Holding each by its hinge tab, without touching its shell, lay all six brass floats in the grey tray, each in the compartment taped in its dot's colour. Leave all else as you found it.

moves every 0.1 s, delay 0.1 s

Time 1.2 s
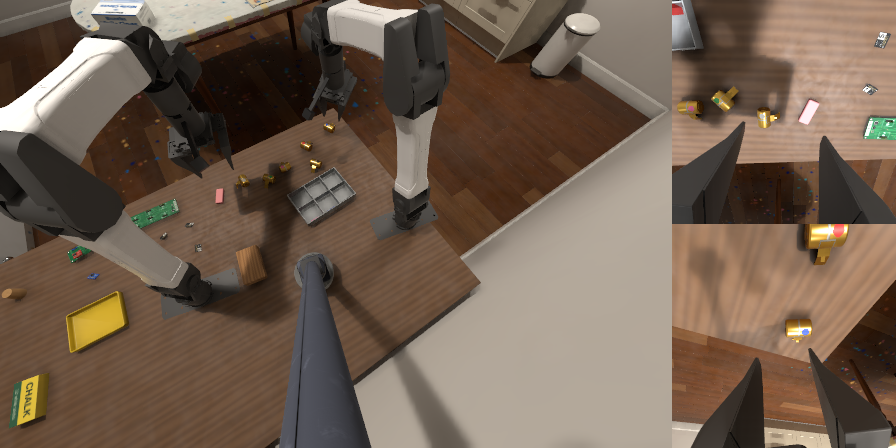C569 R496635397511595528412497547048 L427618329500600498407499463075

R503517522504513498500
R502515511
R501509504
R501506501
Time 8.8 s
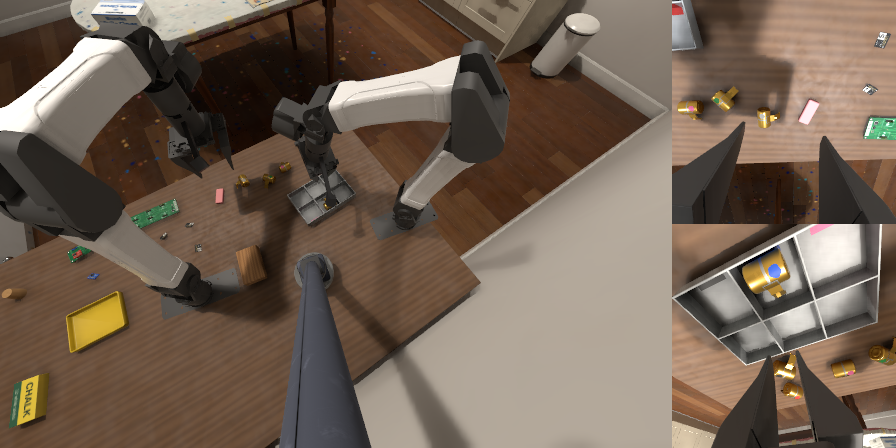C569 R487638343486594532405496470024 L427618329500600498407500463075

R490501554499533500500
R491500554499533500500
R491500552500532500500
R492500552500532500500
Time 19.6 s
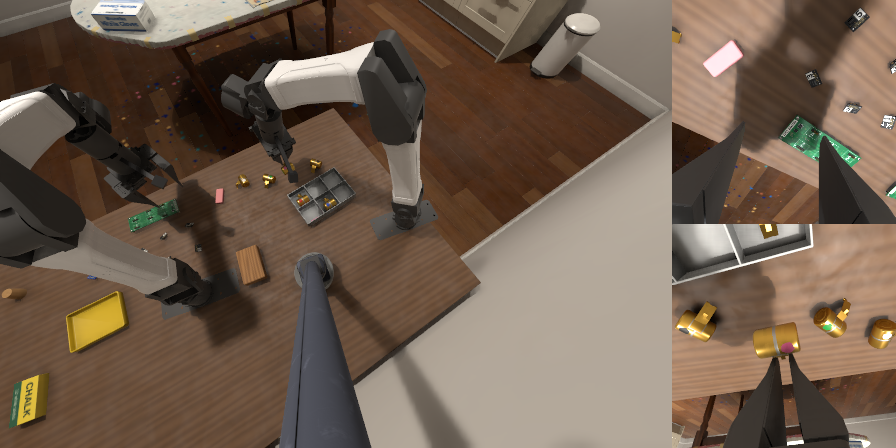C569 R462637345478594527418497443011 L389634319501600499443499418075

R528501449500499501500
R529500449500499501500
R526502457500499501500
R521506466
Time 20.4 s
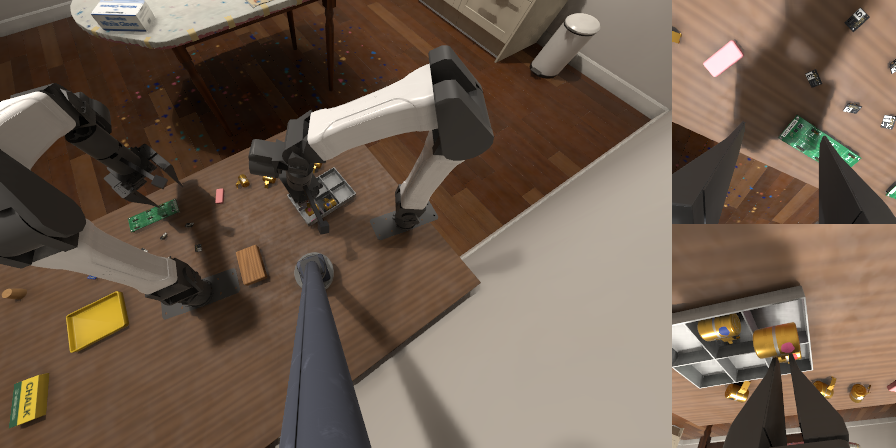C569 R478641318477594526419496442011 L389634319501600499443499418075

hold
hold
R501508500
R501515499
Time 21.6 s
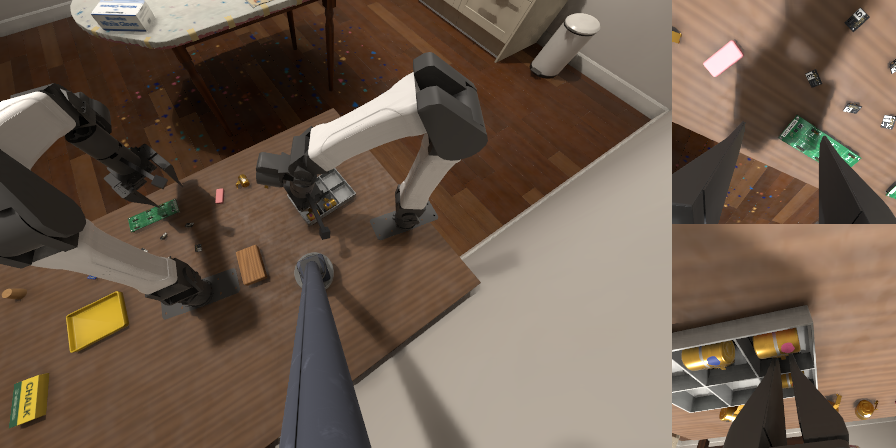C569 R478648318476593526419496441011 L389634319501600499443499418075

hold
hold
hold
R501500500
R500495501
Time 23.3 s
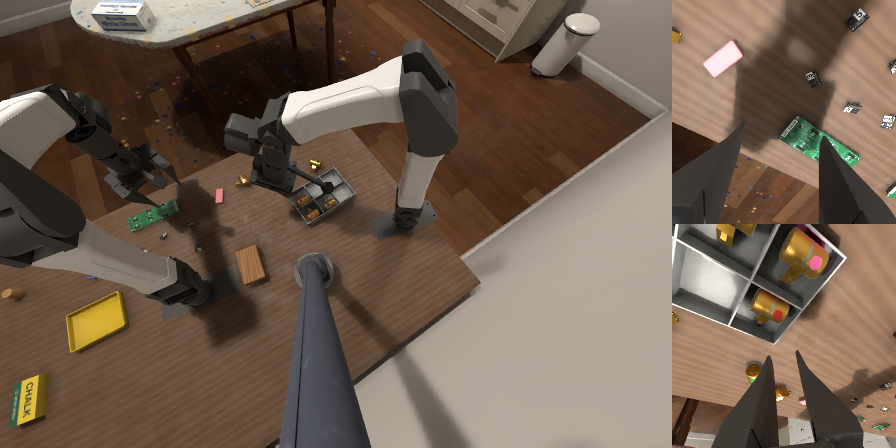C569 R464637325467594501494500400024 L389634319501600499443499418075

R482500510501467499500
R483500510501467499500
R483501511501466499500
R483501511502467499500
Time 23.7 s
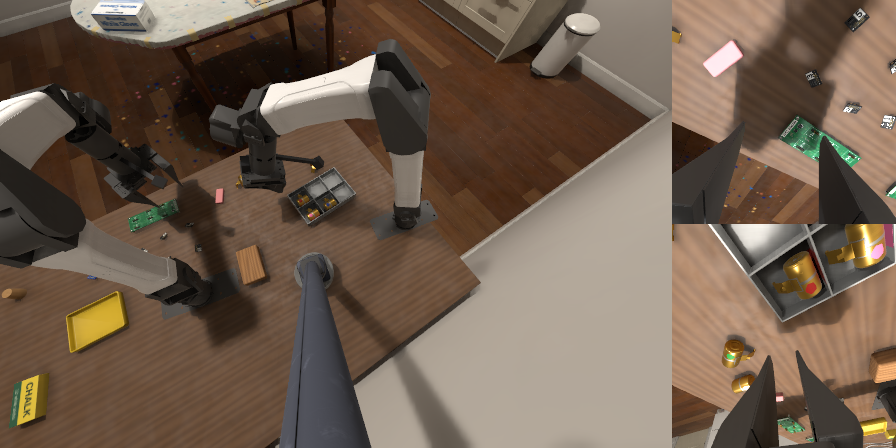C569 R457637329470595488540501408024 L389634319501600499443499418075

R484501511502467500500
R484501511502466500500
R483501511501466500500
R483501511501467499500
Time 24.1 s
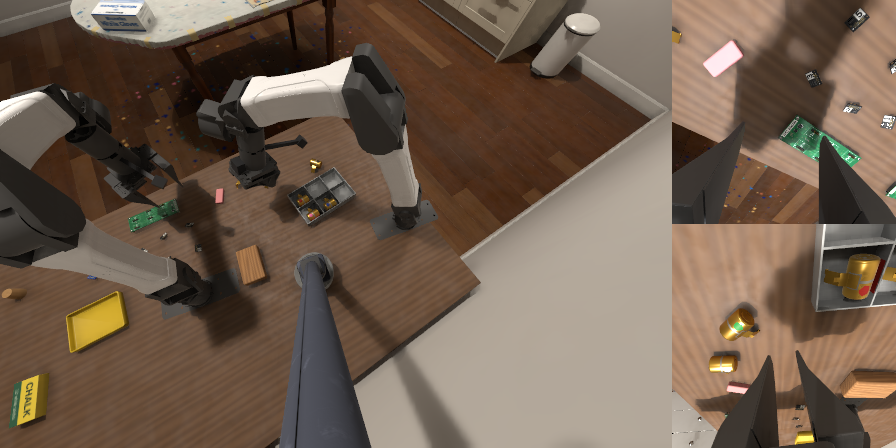C569 R450637333478595479576504435024 L389634319501600499443499418075

R484502511501468500500
R487508509501473500500
R491513507501480500500
R495514504
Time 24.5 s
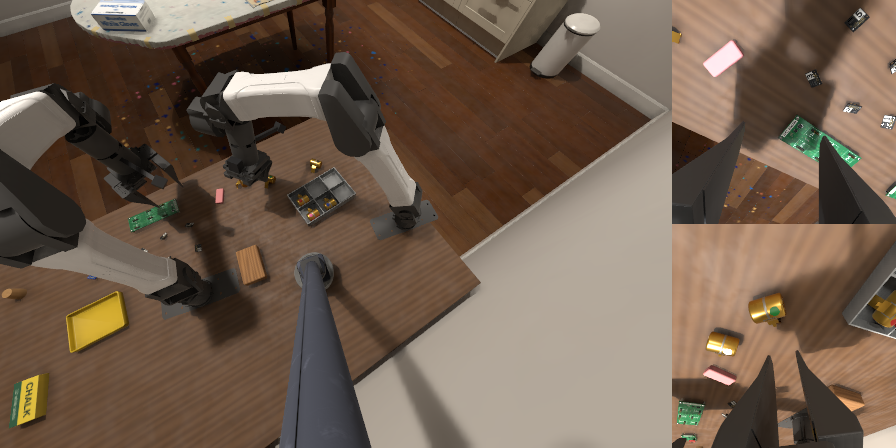C569 R445640337486596474595505468024 L389634319501600499443499418075

R498511502500496500500
L500501500
R501504501
hold
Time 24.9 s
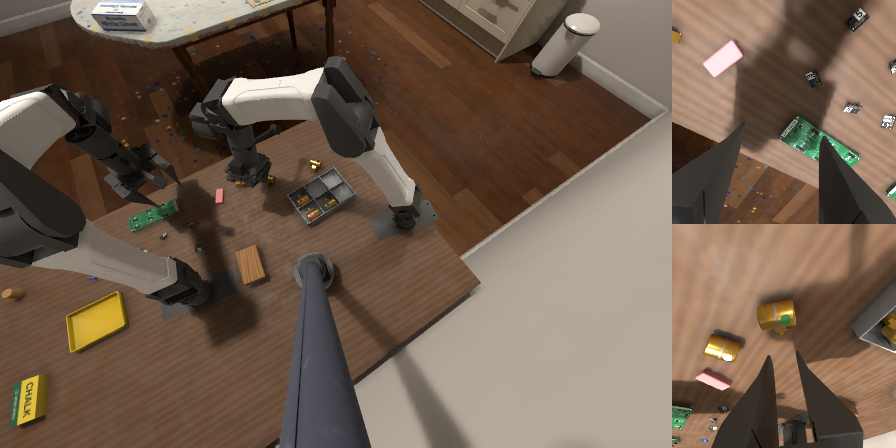C569 R444642337487596474596505471024 L389634319501600499443500418075

hold
R501510501499501499524
R501518502
R502520502
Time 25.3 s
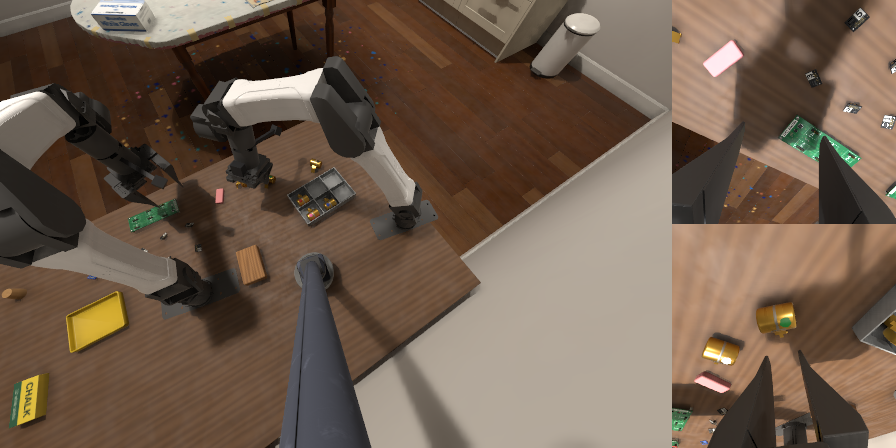C569 R444645337487595473595504471048 L389634319501600499443500418075

R501517501
R500513500
R500509500
R501506501
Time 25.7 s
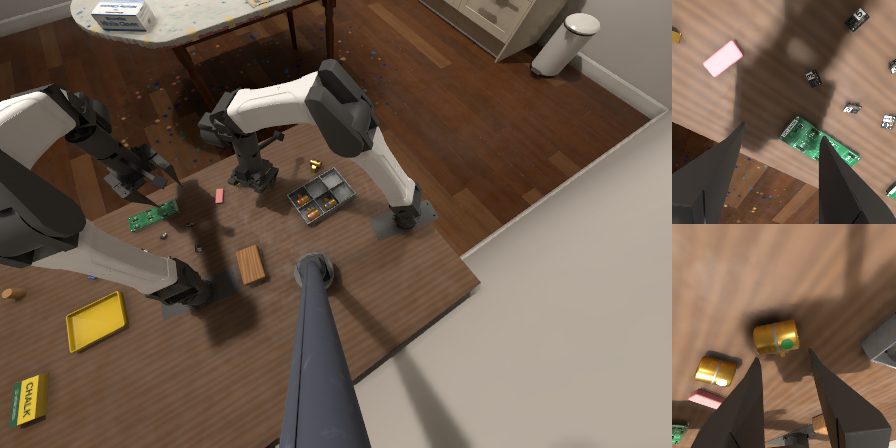C569 R444649337487595473595505470048 L389634319501600499443500418075

hold
hold
hold
R501503500500500500461
hold
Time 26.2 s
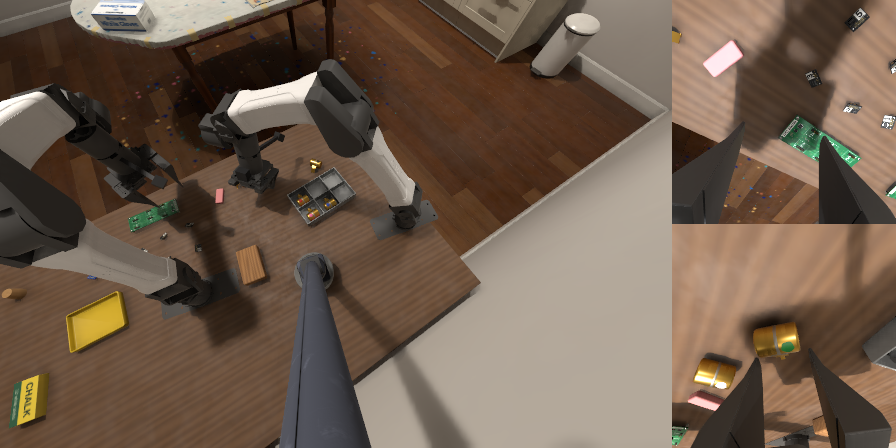C569 R444650337487595473595505471044 L389634319501600499443500418075

hold
hold
R500497501500500500496
R501492501
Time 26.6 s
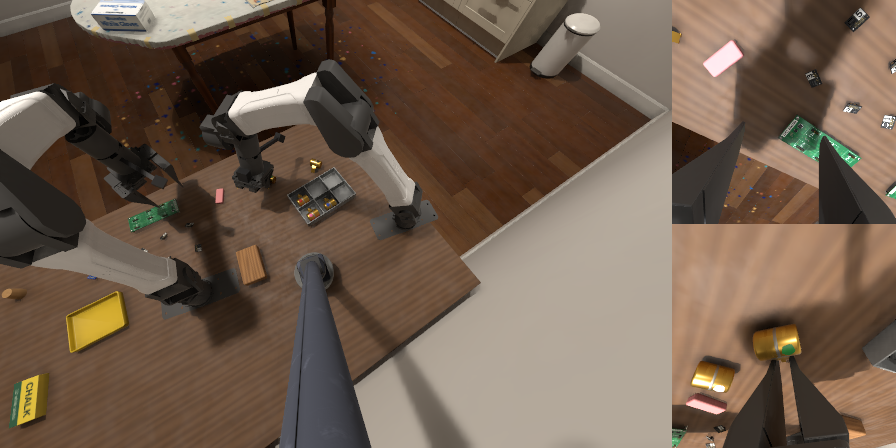C569 R445650337487596473595504470011 L389634319501600499443500418075

R500483500
R499472500
R509467502500505501500
R527471503500512501500
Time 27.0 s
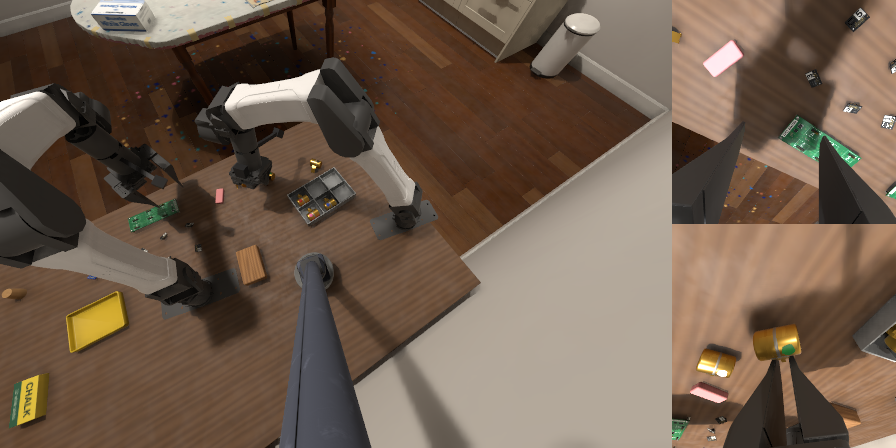C569 R446642337488596473595504468011 L389634319501600499443500418075

R543481502500517501500
R553492503499520501500
R556499504499521500500
R557501504499522500500
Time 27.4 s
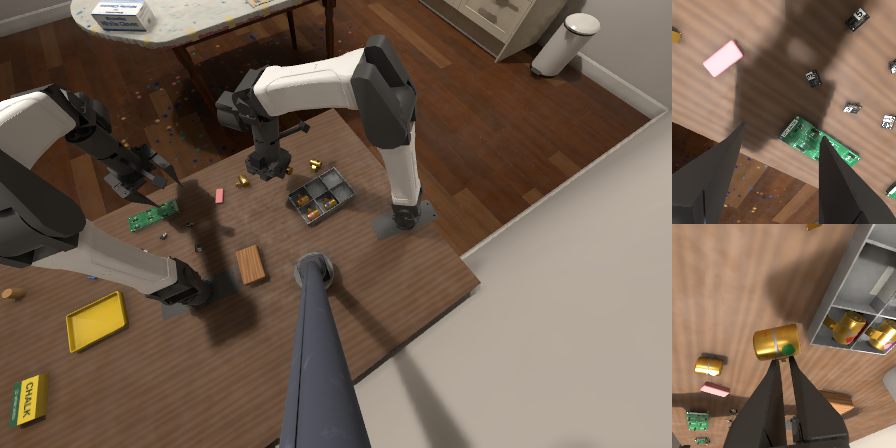C569 R465637339480595477584504446011 L389634319501600499443500418075

R557500504500521500500
R557499504500521501500
R549503504500519501500
R539509503499515500500
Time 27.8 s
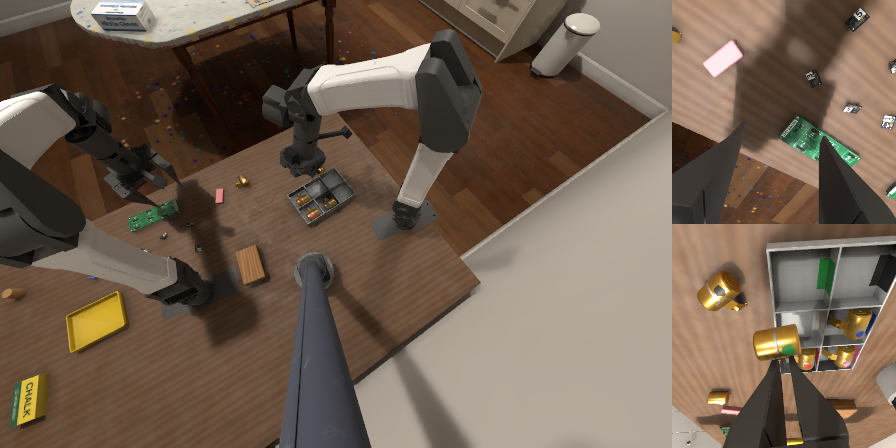C569 R486637341474595483565504424011 L389634319501600499443500418075

R525512502499509500500
R512511501500504500500
R504507501
hold
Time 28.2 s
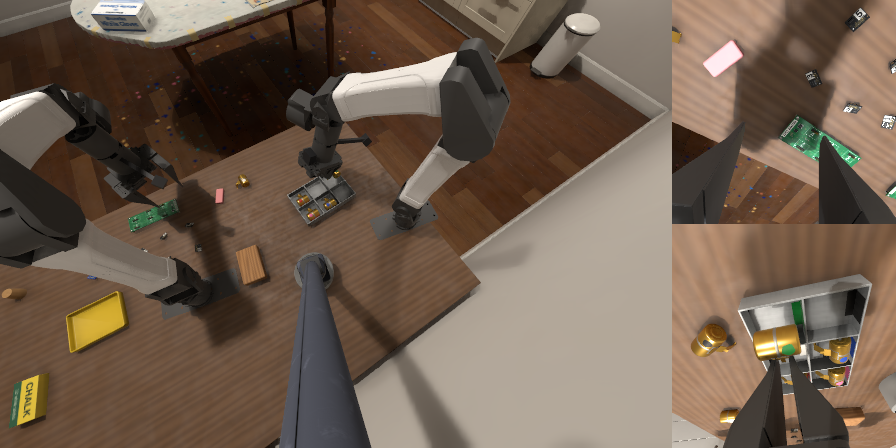C569 R493642342473595484559504419011 L389634319501600499443500418075

hold
hold
R501508501500501501500
R502516503499501501500
R501519502
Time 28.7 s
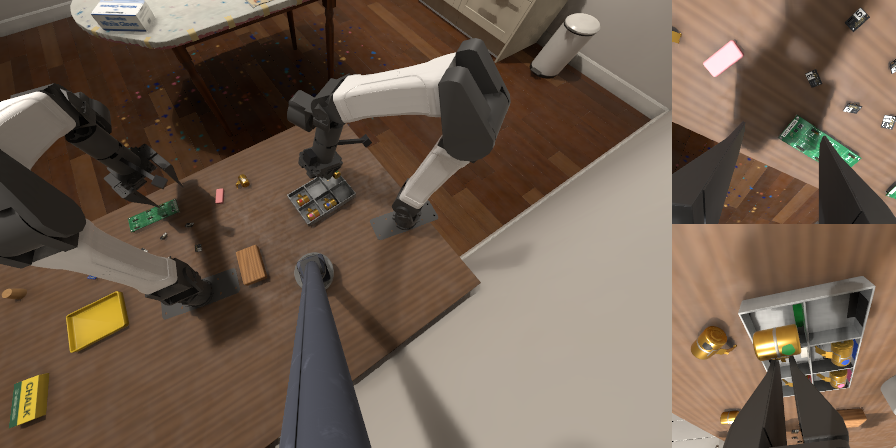C569 R493644342472595485559504419011 L389634319501600499443500418075

R499517501
R499512500
R501508501
R501505500
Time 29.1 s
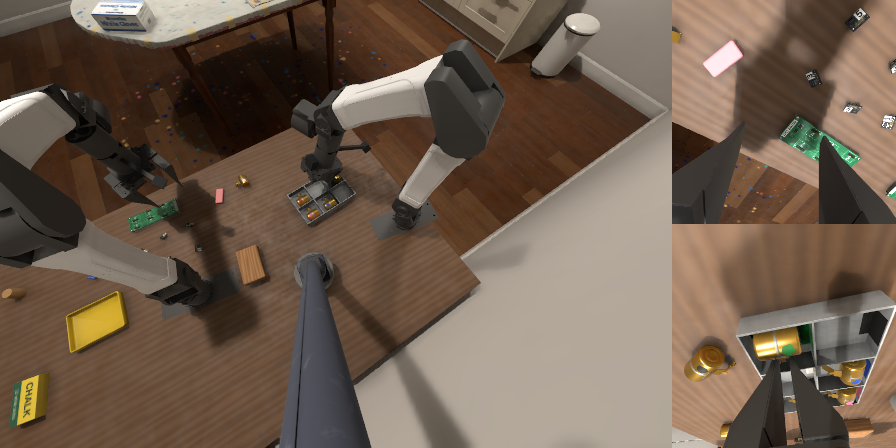C569 R493649343472595484558504419011 L389634319501600499443500418075

hold
hold
hold
R500501500500500500513
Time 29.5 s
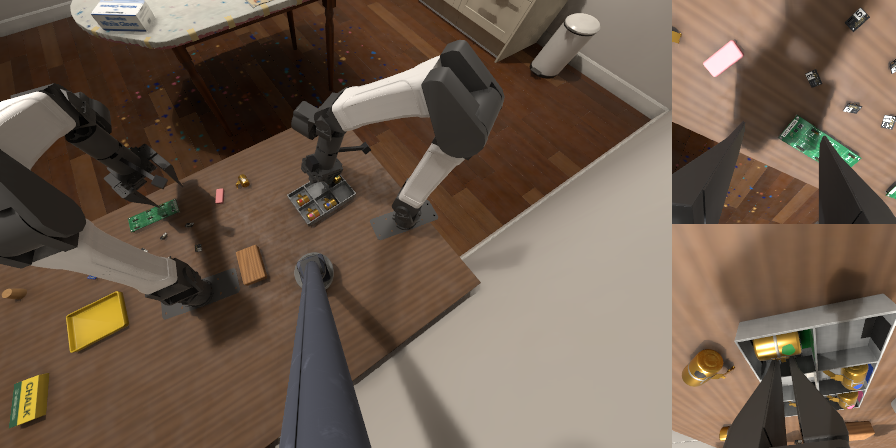C569 R493650343472595484558504419011 L389634319501600499443500418075

hold
hold
hold
R500498499
R500492499
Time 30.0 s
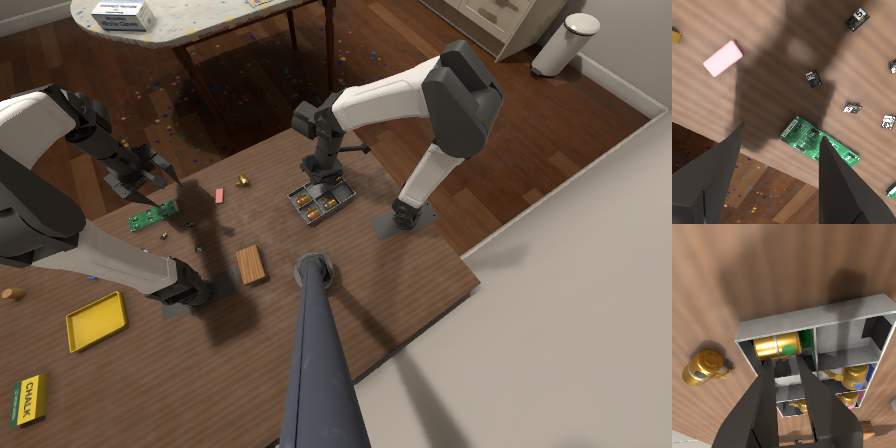C569 R493650342472595484559504419024 L389634319501600499443500418075

R498481499
R495469499
R481467499
R461476498500501501500
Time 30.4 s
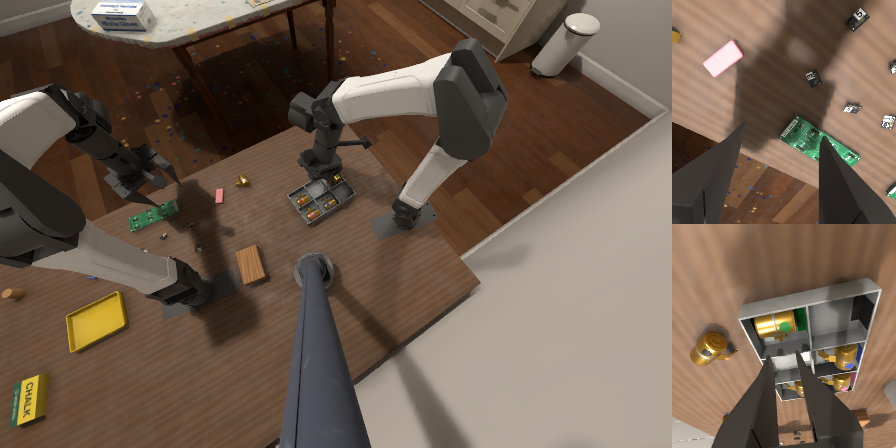C569 R490640342472595484558503419024 L389634319501600499443500418075

R443487498500502501500
R435494497499502500500
R435497496499502499500
R434499496500502500500
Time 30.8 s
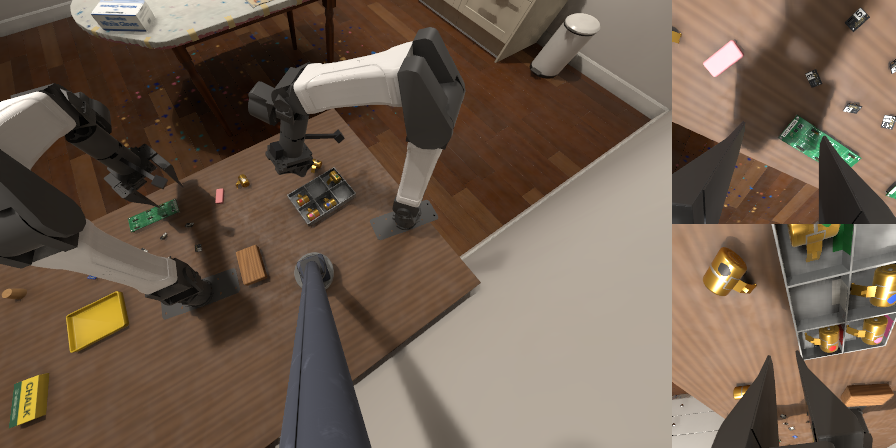C569 R466637341470594484556504417024 L389634319501600499443500418075

R434501495500502500500
R433503496499502499500
R433504496499502499500
R434504496499502499500
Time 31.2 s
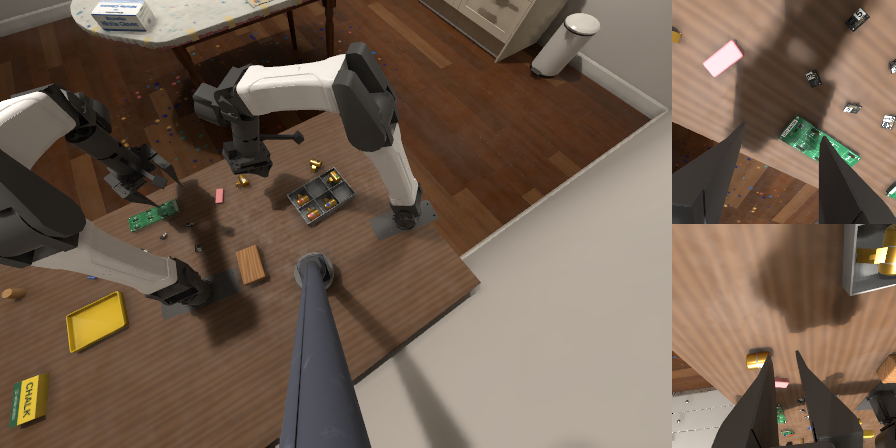C569 R439636339468594485554505416024 L389634319501600499443500418075

R445508496500502498500
R458514497500502498500
R479520497
R496521497
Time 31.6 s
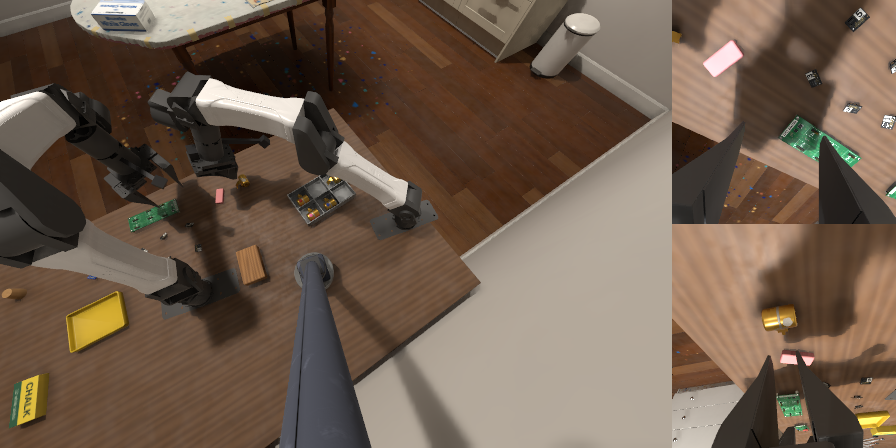C569 R419639339466593486552506415024 L389634319501600499443500418075

R505516497
R506509498
hold
hold
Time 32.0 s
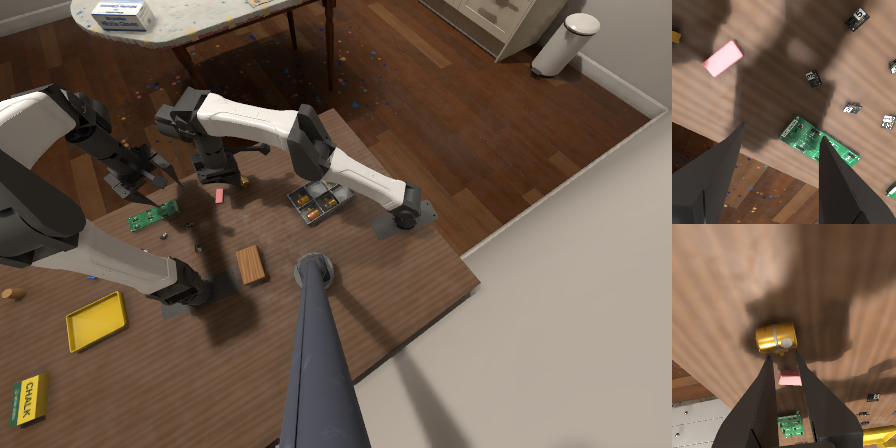C569 R421645338471595485552502415024 L389634319501600499443500418075

hold
R493494500501500503524
R490499499501501503500
R493507499
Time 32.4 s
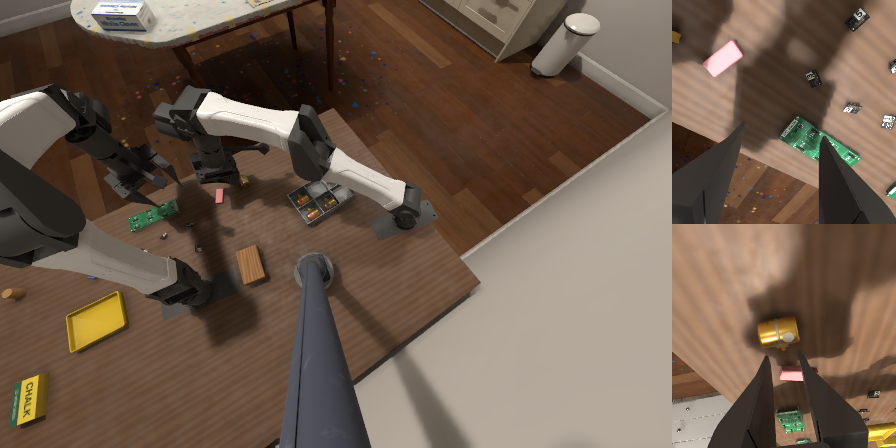C569 R420644338469594486552504414048 L389634319501600499443500418075

R499513498
R501513499
R501507499500500500500
hold
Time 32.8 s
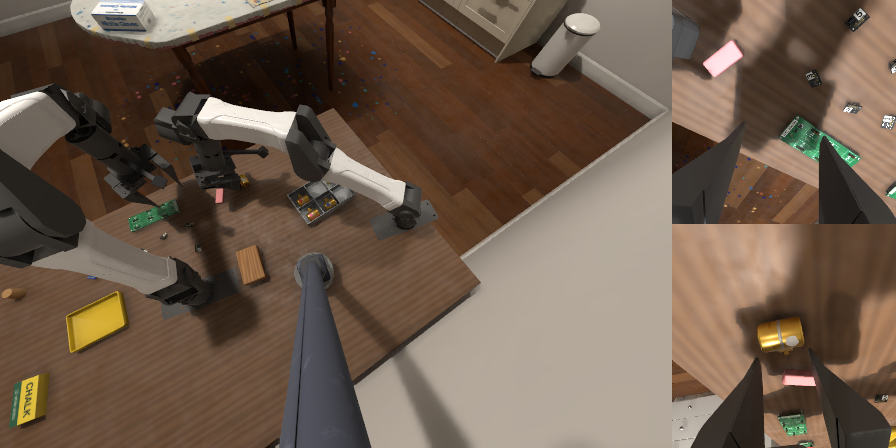C569 R420649337470594485551503414048 L389634319501600499443500418075

hold
hold
R498496500500500501461
hold
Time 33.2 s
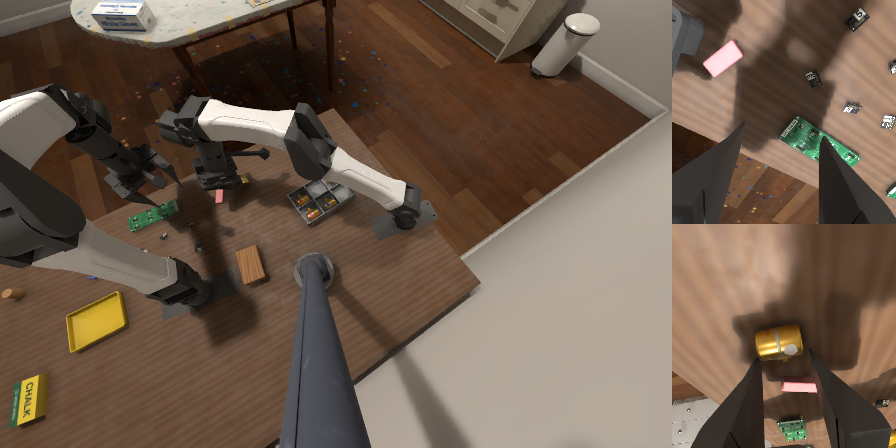C569 R420649338470594485551503414037 L389634319501600499443500418075

hold
hold
R500500499500500500497
hold
R500500500500500500497
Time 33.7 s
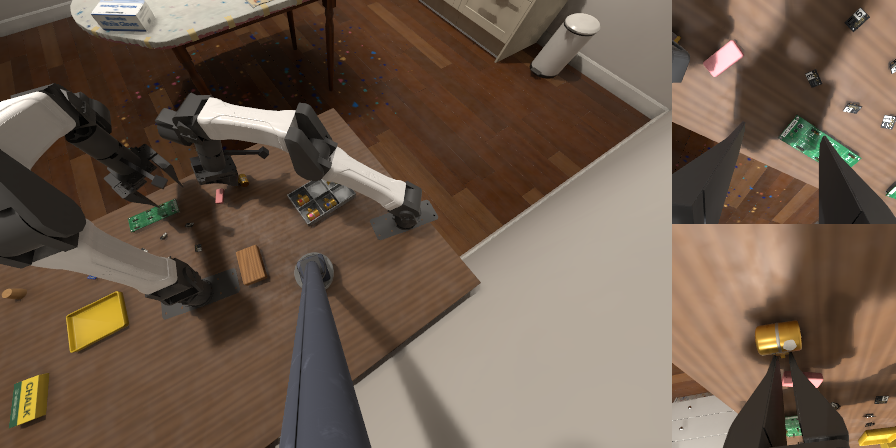C569 R420648337470594485551503414011 L389634319501600499443500418075

R499494499500500500497
R501486498500500500497
R509477497500500500497
R521474494500500499497
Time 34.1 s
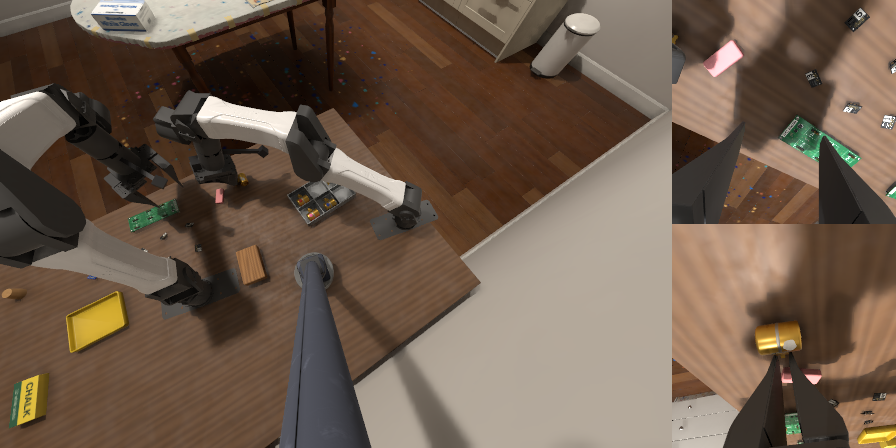C569 R420645337469594486551504414011 L389634319501600499443499418075

R527473497500499500497
R530477500501498502497
R538487498501497503497
R551495498500498502497
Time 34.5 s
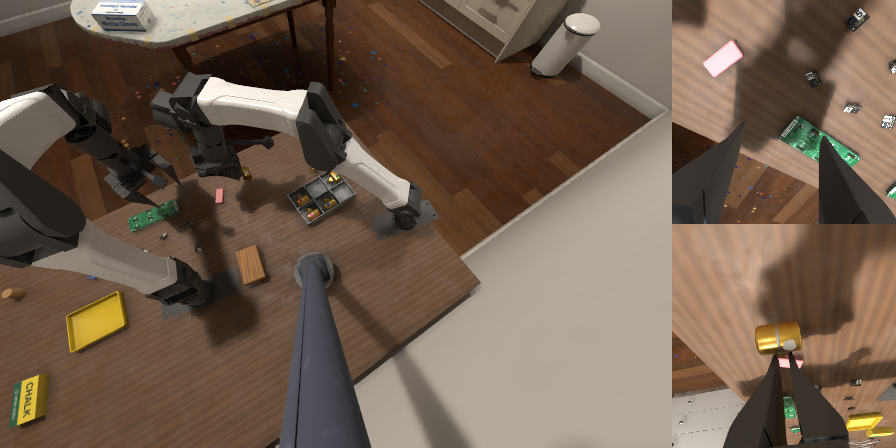C569 R431637336471594485553503415011 L389634319501600499443500418075

R559499497500498500497
R560501497500498499497
R561503495500498499497
R560503495500498499497
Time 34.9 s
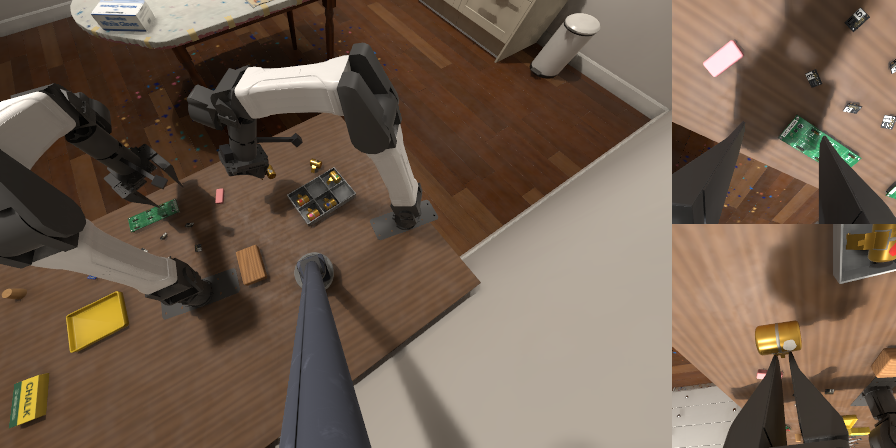C569 R453636336470594485555504417011 L389634319501600499443499418075

R559502495500497499497
R556502495500497500497
R544508496500498500497
R530514497500499500497
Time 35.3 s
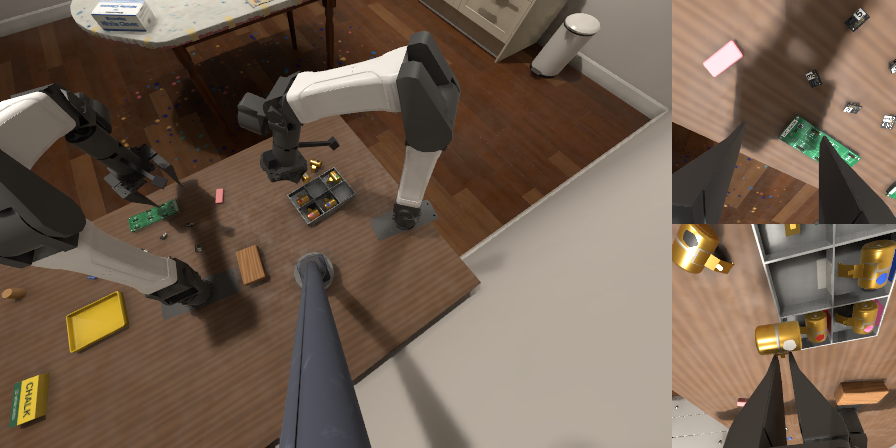C569 R475637334472595484558503418011 L389634319501600499443499418075

R514514498500499500497
R505510499500499501504
hold
hold
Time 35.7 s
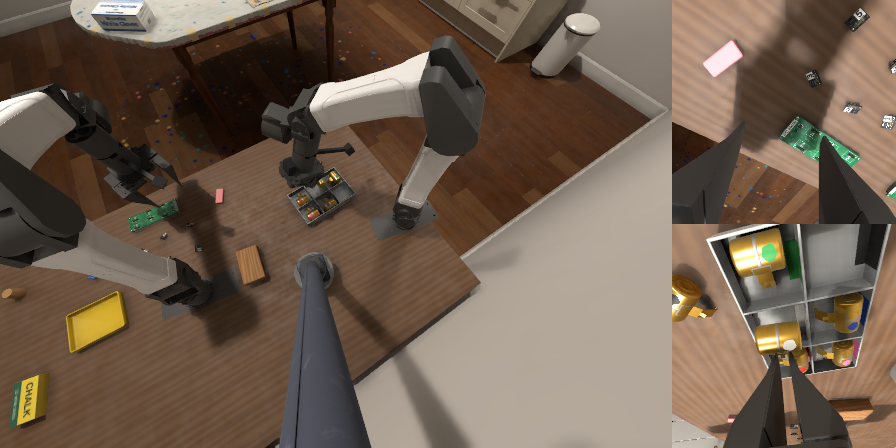C569 R481642334472595484559504419011 L389634319501600499443499418075

hold
R500506499
R500513499
R500516500499501500500
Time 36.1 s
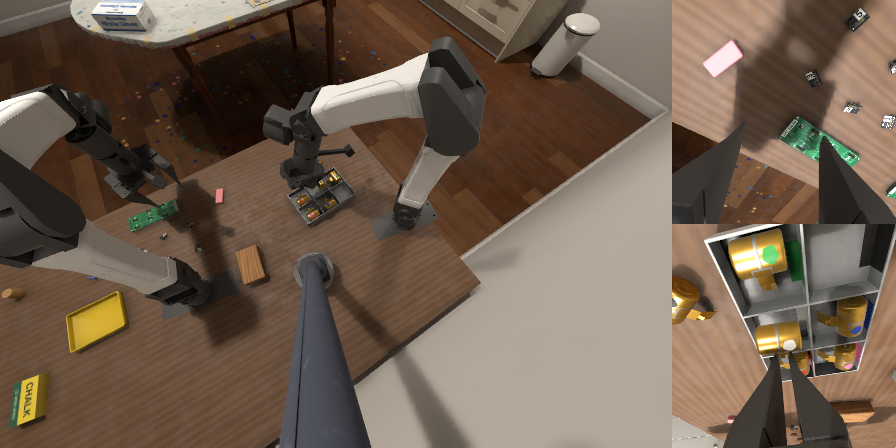C569 R481644333472595484559504419011 L389634319501600499443499418075

R500515500
R499511499
R500508499
hold
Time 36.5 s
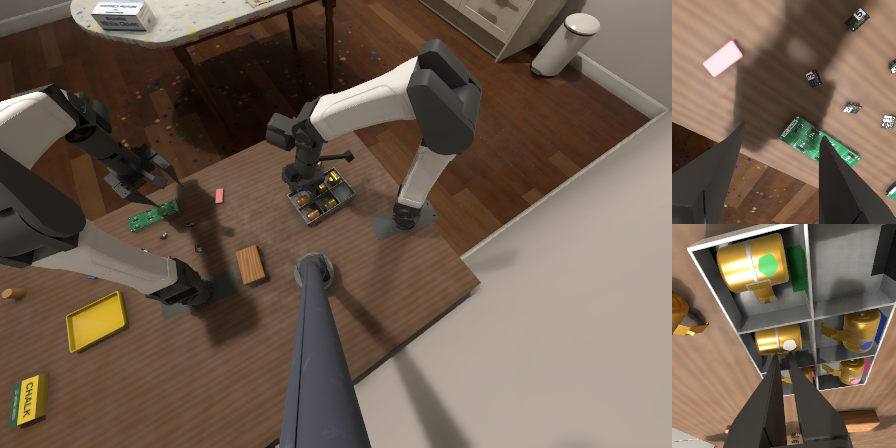C569 R480648333471594484558504419011 L389634319501600499443499418075

hold
hold
R501502500500500500513
hold
hold
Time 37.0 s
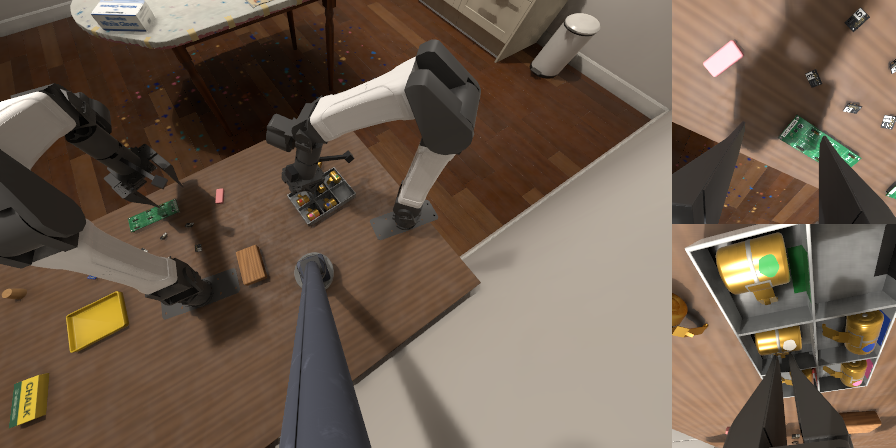C569 R481649334471594484558504419023 L389634319501600499443499418075

hold
R500497499
R499491499
R498481501500500500500
R497469504500498500500
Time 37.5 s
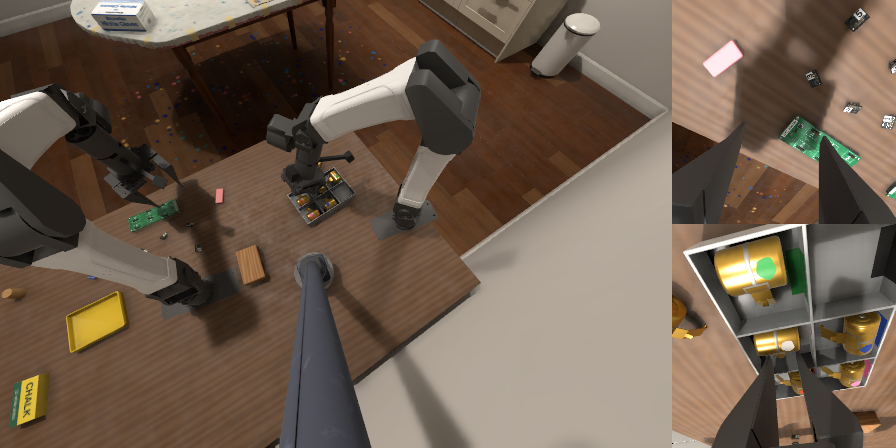C569 R481647333472595483558503419024 L389634319501600499443499418075

R497469512501491500500
R499480525501479500500
R501493536501471499500
R502499541501466499500
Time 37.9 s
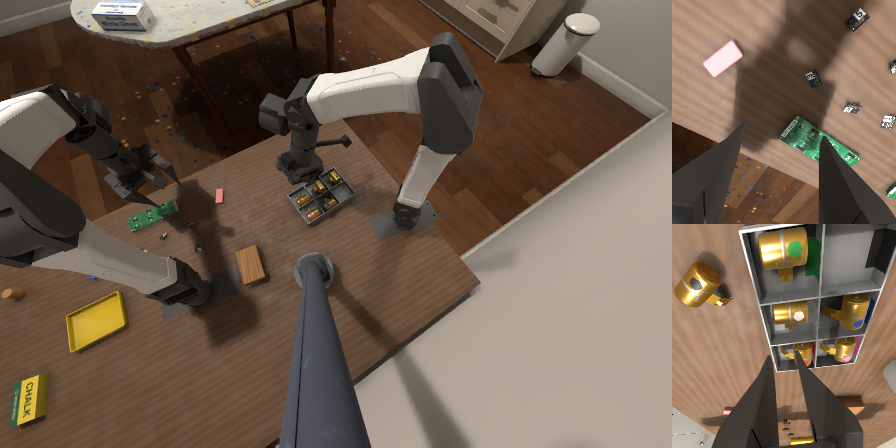C569 R480638340476595480572504431024 L389634319501600499443499418075

R501503536501470499500
R501509527500478499500
R501514517500486499500
R501513508
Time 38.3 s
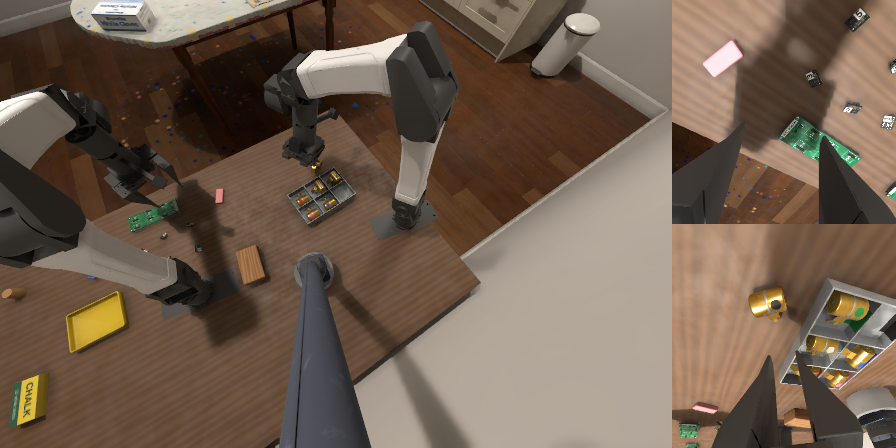C569 R480640353486595474592503462024 L389634319501600499443499418075

R500509503
hold
hold
hold
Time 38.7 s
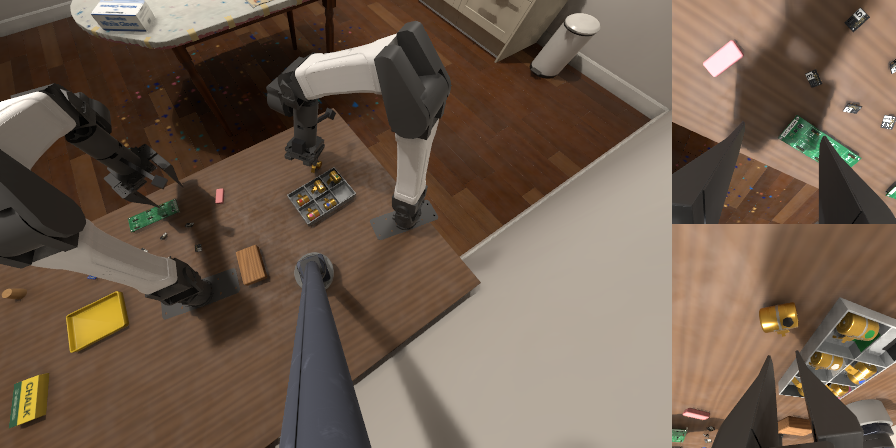C569 R480643354486595473594504465024 L389634319501600499443499418075

R502510500500501500518
R503517499
R503519499
R501516501
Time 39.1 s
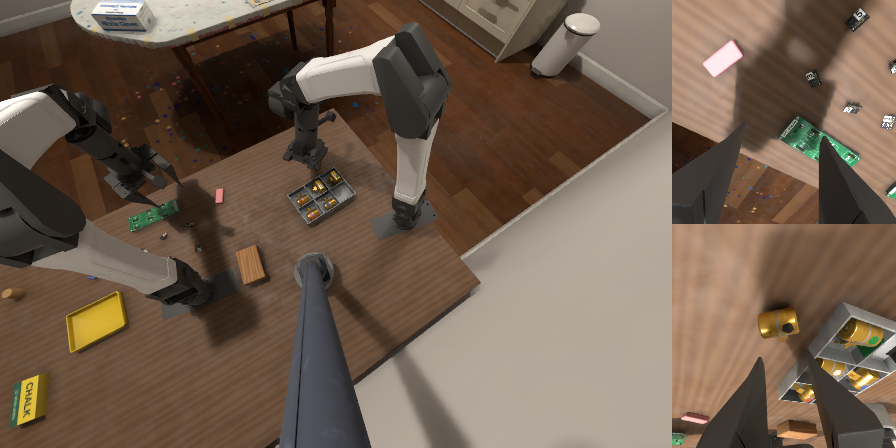C569 R480647353486595474593504465042 L389634319501600499443499418075

R500512501
R501509500
hold
R502503501
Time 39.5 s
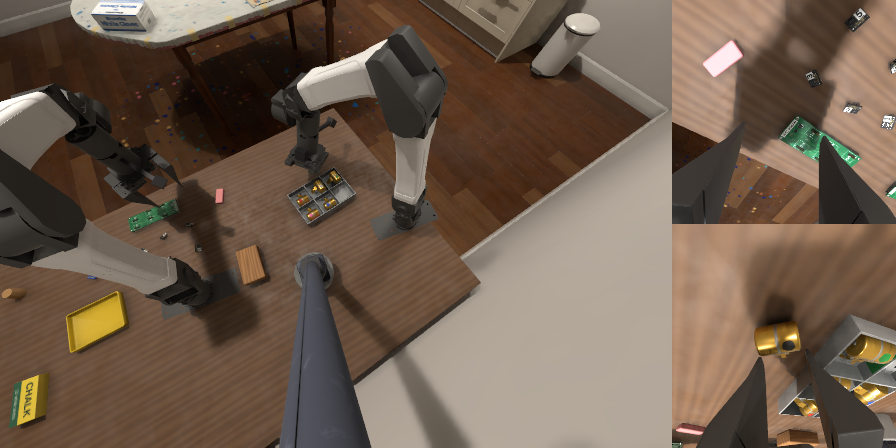C569 R480650353486595474593504465042 L389634319501600499443499418075

hold
hold
R502502500499501499467
hold
hold
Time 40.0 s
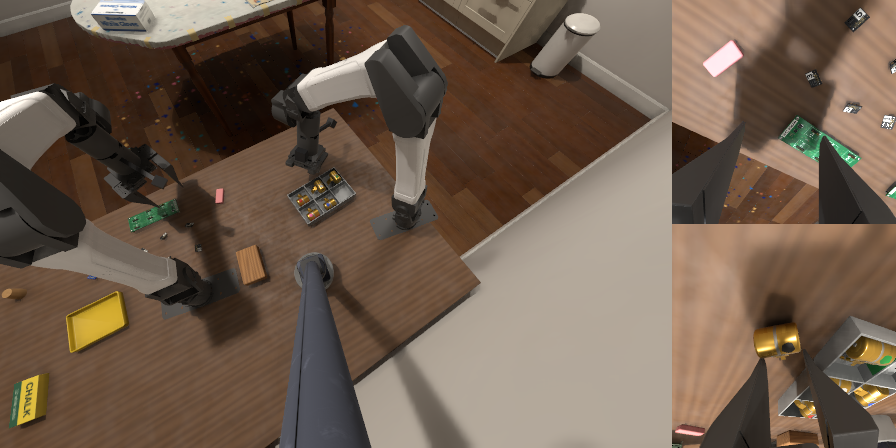C569 R481651353486595473593504464014 L389634319501600499443499418075

R500501500500500500497
hold
R501502501500501500496
R501498501
R500492500
R500481500
R500468500
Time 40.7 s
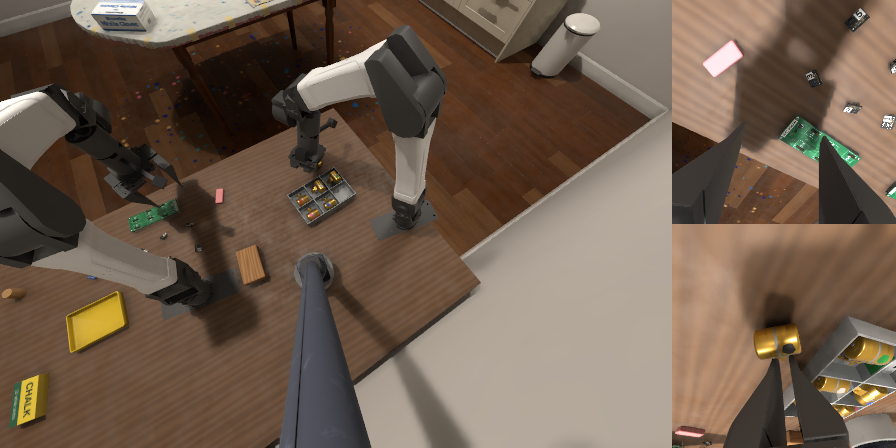C569 R481649353487595473593503464011 L389634319501600499443499418075

R507466490500507501500
R522476476500519501500
R534487461499528501500
R540495453498532501500
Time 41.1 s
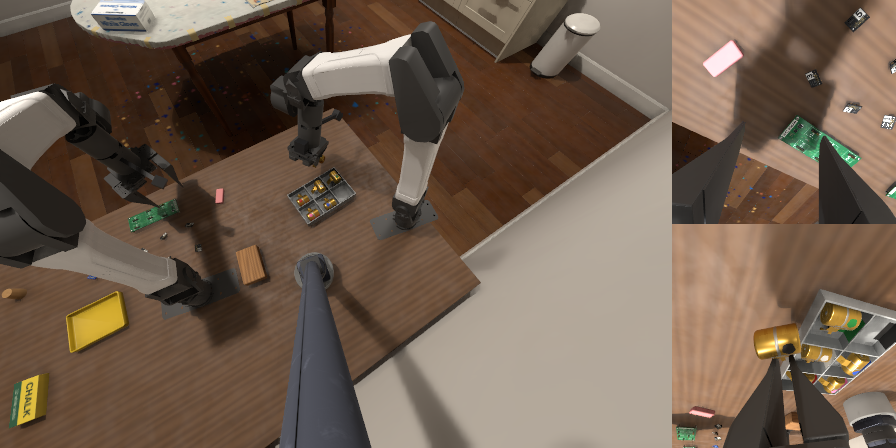C569 R486639347482595476586504449011 L389634319501600499443499418075

R537501456498531501500
R529507466499524501500
R518511479500516501500
R509511491
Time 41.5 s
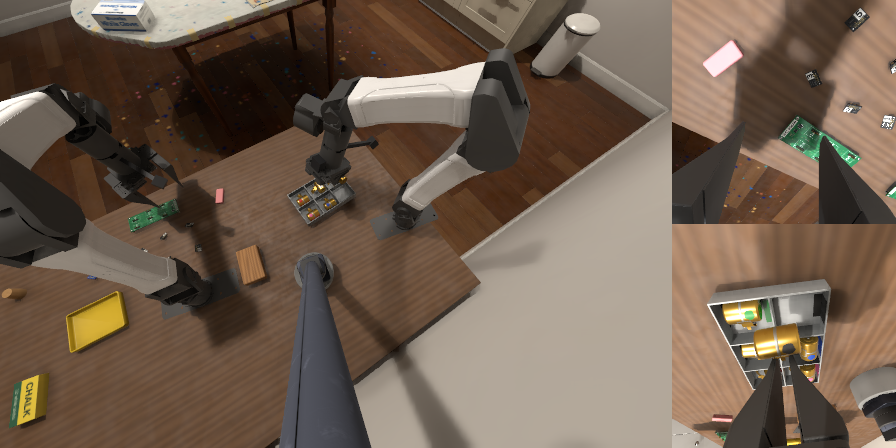C569 R500639332473595482562503421011 L389634319501600499443499418075

R503508498
hold
R500501500500500500500
R500500500
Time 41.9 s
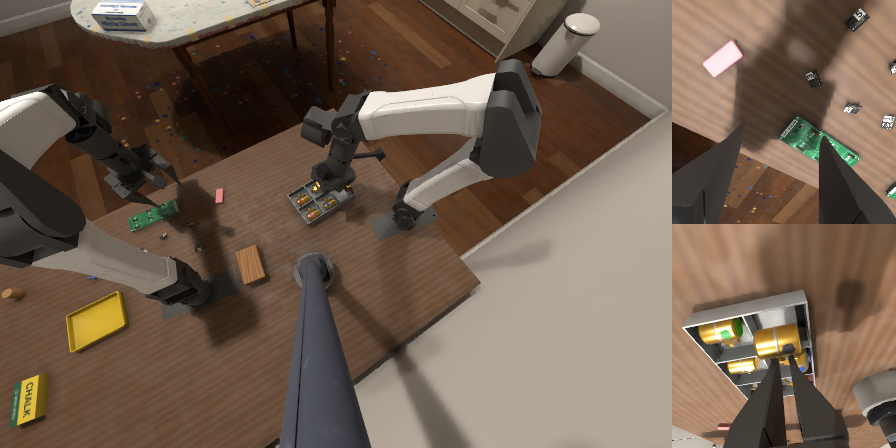C569 R501642331472594483559503419011 L389634319501600499443499418075

hold
R500504500
R500512500
R501517500
R502519499
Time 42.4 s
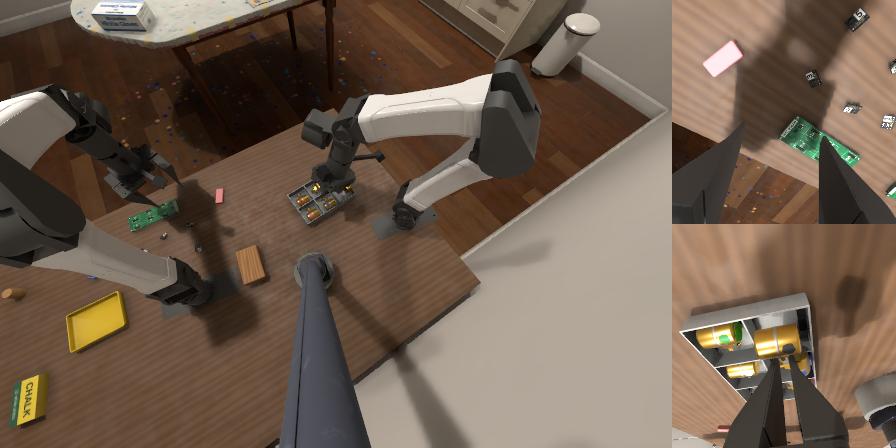C569 R501645331472594484558503419011 L389634319501600499443499418075

R501515499
R500511500
R500506500
hold
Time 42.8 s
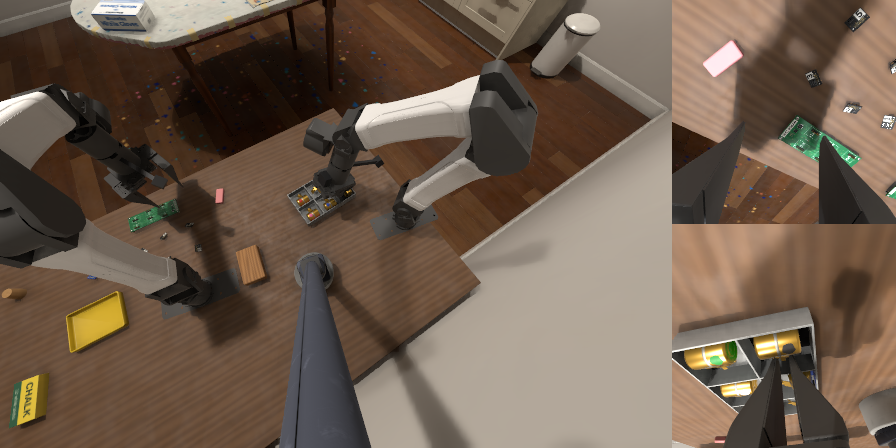C569 R501649331471594484558504419011 L389634319501600499443499418075

hold
R501502500500500500513
R501502500
hold
hold
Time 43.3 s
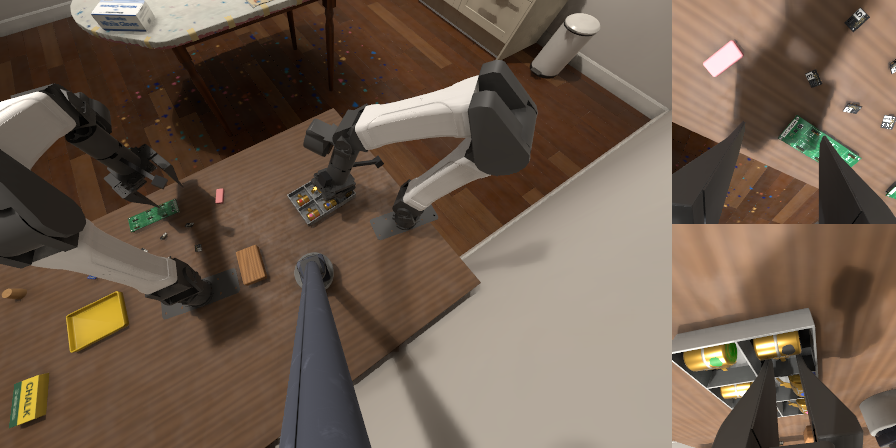C569 R501650331471594484558504419024 L389634319501600499443499418075

R500498500
R500493499
R499484500
R497474500
R502469504
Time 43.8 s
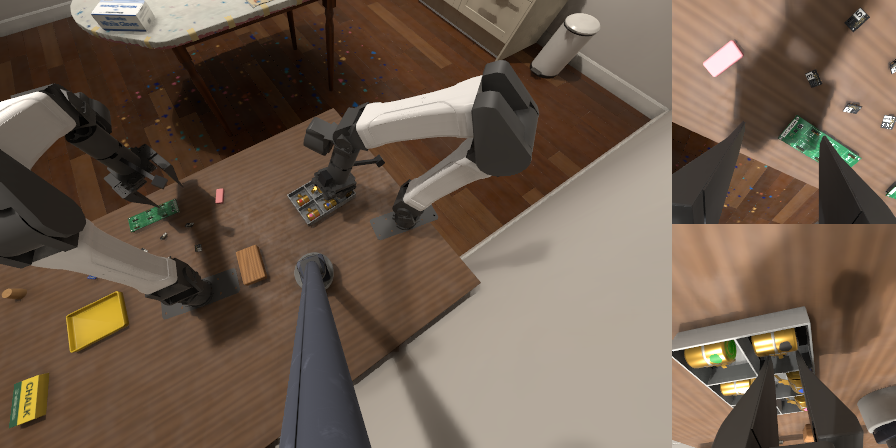C569 R501646330472594483558503419024 L389634319501600499443499418075

R514468510
R527473516
R536479522
R537484524
